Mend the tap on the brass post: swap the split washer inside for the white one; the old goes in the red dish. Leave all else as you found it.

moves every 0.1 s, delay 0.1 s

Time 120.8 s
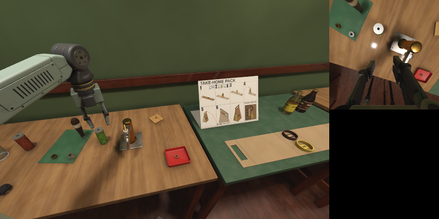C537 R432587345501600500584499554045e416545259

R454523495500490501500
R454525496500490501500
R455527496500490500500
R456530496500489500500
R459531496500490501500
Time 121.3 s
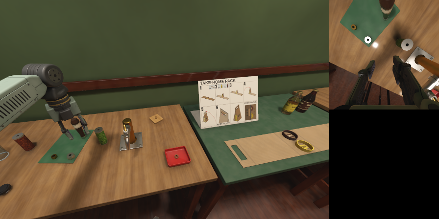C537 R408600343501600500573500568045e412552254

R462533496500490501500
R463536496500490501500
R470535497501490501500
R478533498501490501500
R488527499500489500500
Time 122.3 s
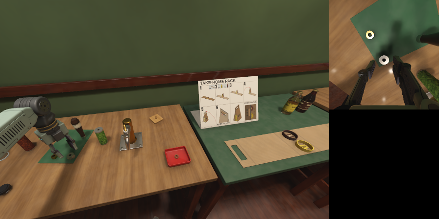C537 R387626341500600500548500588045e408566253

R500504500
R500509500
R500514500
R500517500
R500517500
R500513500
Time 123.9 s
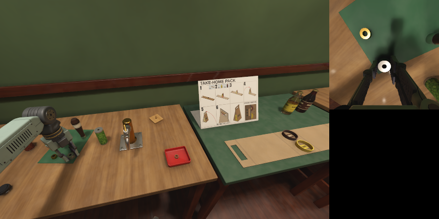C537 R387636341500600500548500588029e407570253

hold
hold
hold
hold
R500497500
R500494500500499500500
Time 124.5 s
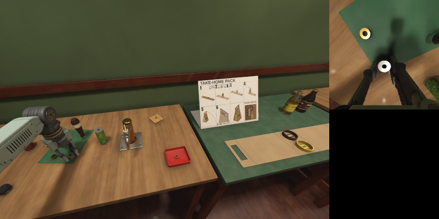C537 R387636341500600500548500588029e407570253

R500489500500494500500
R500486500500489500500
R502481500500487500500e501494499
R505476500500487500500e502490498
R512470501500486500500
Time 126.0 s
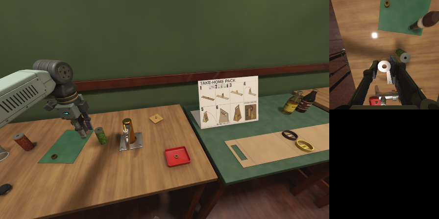C537 R421595344500600500487500599029e414547254

R546475504500486500500e506492515
R546478504500486500500e506493517
R547481505500486499500e509488517
R545486505500487499500e507494519
R540492504500487499500e505499519
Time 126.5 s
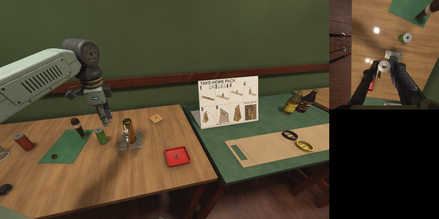C537 R445583346500600500462500593029e418541262

R530502503499486499500e504499513
R519510502500486500500
R508515501500487500500
R502514500500488500500
R500511500500492499500
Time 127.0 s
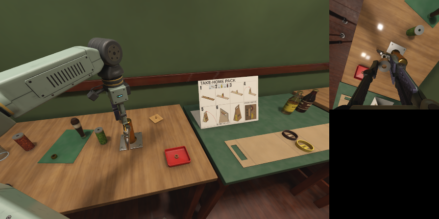C537 R459584347500600500441500581029e420540268

R500506500
hold
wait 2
R500500500
R499501500
R499503500
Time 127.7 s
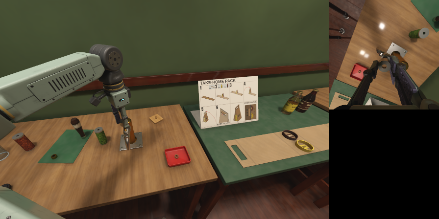C537 R459587347500600500436500576029e420540267

R500505500
R500505500
R500505500
R500505500
R500505500
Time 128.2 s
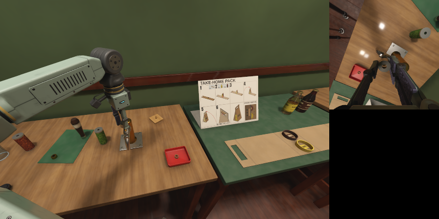C537 R459590347500600500436500576029e419541267

R500505500
R500505500
R500505500
R500505500
R500505500
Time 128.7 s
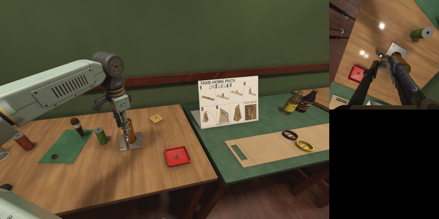C537 R459593347500600500436500576029e419542267

R500506500
R500506500
R500505500
R500505500
R500505500
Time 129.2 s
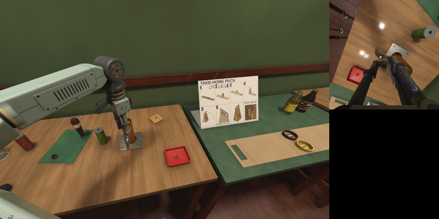C537 R459596347500600500436500576029e418543267

R500505500
R500505500
R500505500
R500505500
R500504500
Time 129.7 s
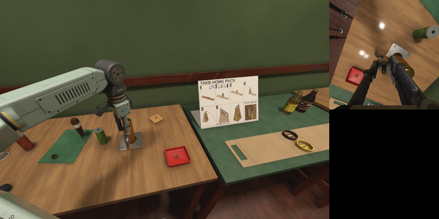C537 R459598347501600500436500576029e418544267

R500502500
hold
hold
R500501500500507501500
R500500500500518501500e496509503
R500501500500533500500
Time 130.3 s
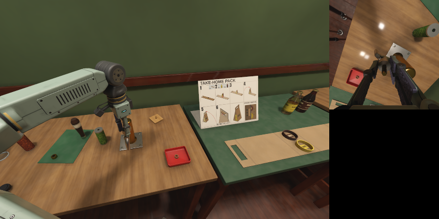C537 R459599347500600500441500581029e418545267

R500501500501546500500
R500501500501553500500
R500501500500554500500
R500501500500554500500e495521507
R500501500500554500500e497512503
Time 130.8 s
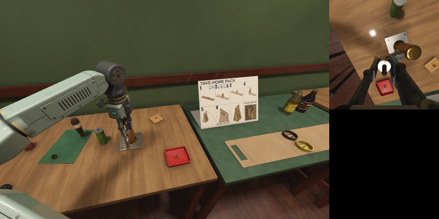C537 R459599347500600500523500597029e415554270

R500501500500555500500e499505501
R500501500500554500500e499503500
R500501500500554500500e500499499
R500501500500554500500
R500501501500554500500e500498499
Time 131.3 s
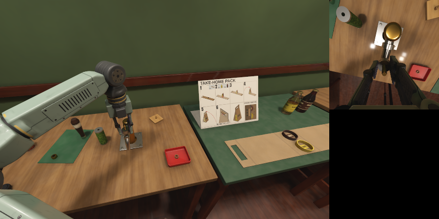C537 R459599347500600500594500533029e414557271

R500501501500553500500
R500501501500554500500e501498500
R500501501499555500500e500499499
R500501501500554500500e500501501
R501501501500554500500e500498499
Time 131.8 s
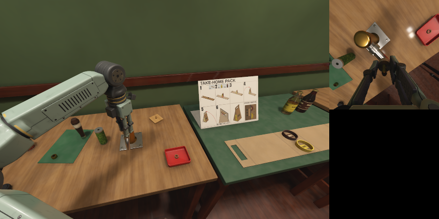C537 R458599347500600500580500440029e414557271

R501501500500555500500
R501501500500555500500e501498500
R501501500499555500500e500500501
R501501500500553500500e501498500
R501501500500553500500e500499499
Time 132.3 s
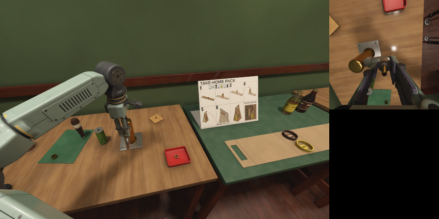C537 R458599347500600500494500400029e414557271

R501501500499555500500e500501502
R501501500500555500500e500499500
R501501500500555500500
R501501500500554500500e500502501
R501501500500554500500e501499501
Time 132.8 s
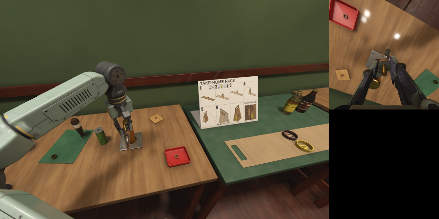C537 R459599347500600500413500450029e414558271

R501501500500555500500
R500501500500551500500
R500501500500532500500
hold
hold
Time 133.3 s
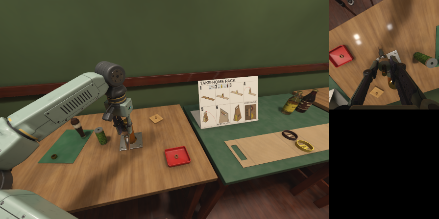C537 R459599347500600500403500526029e413561273

hold
R500500500500500500510
R500500500500496500500
R500500500500476500500
R500500500500456500500e503483494
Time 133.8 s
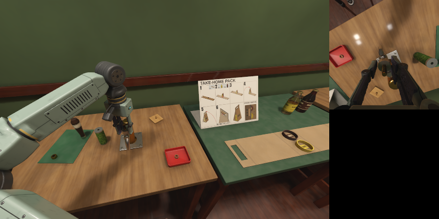C537 R459599347500600500402500520039e413561273

R500499500500447500500
R500499500500444500500
R500500500500443500500
R499500500500444500500
R500500500500445500500e503490497
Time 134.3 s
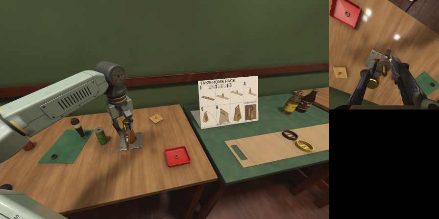C537 R459599347500600500429500429039e415552269

R500500500500444500500e502493498
R500500500500443500500e500501500
R500499500500444500500
R500500500500444500500e500499499
R500500500500444500500e499500499
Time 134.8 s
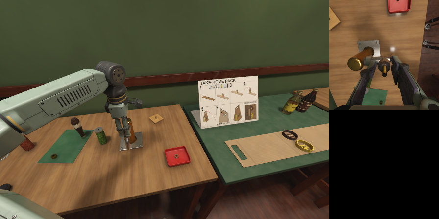C537 R459599347500600500523500403039e416548268

R500500500500444500500e497507501
R500500500500444500500e500500499
R500500500500443500500e500499499
R500500500500443500500e501497499
R500500500500444500500e498505501
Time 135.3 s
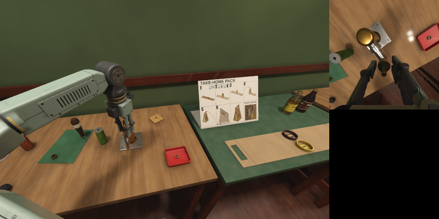C537 R459599347500600500595500470039e416548268

R500500500500445500500e500500500
R500500500500444500500e501498500
R500500499500443501500e501497499
R500500500500444500500e498505501
R500500500500444500500e500500500
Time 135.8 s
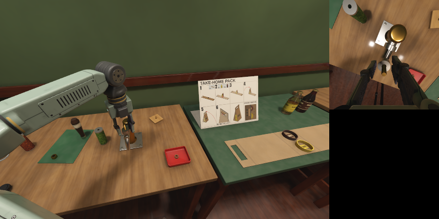C537 R459599347500600500576500565039e416548268

R500500500500444500500e500502502
R500500500500445500500e501498499
R500500500500444500500e500499500
R500500500500443500500e501497499
R500500500500444500500
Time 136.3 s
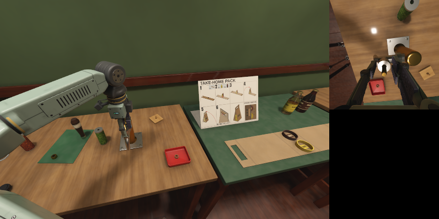C537 R459599347500600500484500599039e416548268

R500501500500448500461
R500499500500466500500
R500500500500491500500
R500500500500521500500e495512503
R500500500500544500500
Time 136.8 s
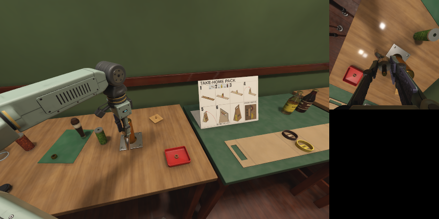C537 R459599347500600500434500575029e418543267

R500500500500554500500
R500500500500555500500
R500500500500556500500
R500500500500557500500
R500500500500556500500e497513505
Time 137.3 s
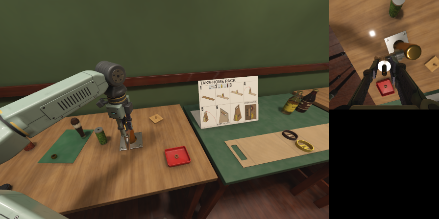C537 R459599347500600500526500596029e415553270

R500500501500555500500e498507502
R500500501500556500500e499504502
R500500501500556500500e501497500
R500500501500556500500
R500500501500555500500e501498500
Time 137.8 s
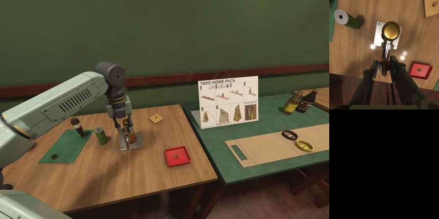C537 R459599347500600500596500529029e414557271

R500500501500556500500
R501500501500556500500e501498501
R501500501500557500500e501498501
R501500501500556500500e500500501
R501500501500555500500e500498499
